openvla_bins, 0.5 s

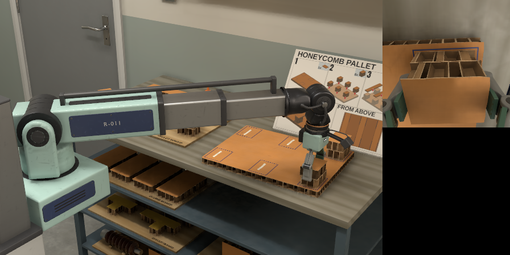R 356 129 1613, 2 91 41, -57 35 -75, 73. Camera 843, -2 -91 -41

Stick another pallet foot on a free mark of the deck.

128 128 128 128 128 128 251
